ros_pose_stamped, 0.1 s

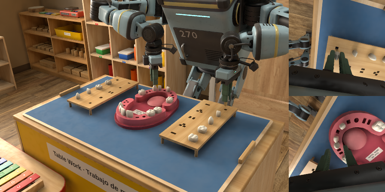R 403 -50 98, 1 0 -100, 64 76 0, 36. L 393 277 97, 0 0 -100, 100 -1 0, 14. Base. Camera 1343 658 586, -70 -57 -43, -62 79 -5
right_pose: {position: {x: 0.4032, y: -0.0498, z: 0.0983}, orientation: {x: 0.343, y: 0.939, z: -0.001, w: 0.003}}
right_gripper: {position: 0.0358}
left_pose: {position: {x: 0.3931, y: 0.2769, z: 0.0968}, orientation: {x: -0.709, y: -0.705, z: 0.000, w: 0.001}}
left_gripper: {position: 0.0139}
base: {forward: 0.0000, left: 0.0000, turn_left: 0.000}

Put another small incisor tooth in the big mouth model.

right_pose: {position: {x: 0.4071, y: -0.0685, z: 0.1074}, orientation: {x: 0.374, y: 0.927, z: -0.002, w: 0.003}}
right_gripper: {position: 0.0404}
left_pose: {position: {x: 0.3926, y: 0.2565, z: 0.1175}, orientation: {x: -0.725, y: -0.689, z: 0.000, w: 0.001}}
left_gripper: {position: 0.0077}
base: {forward: -0.0001, left: 0.0000, turn_left: 0.000}
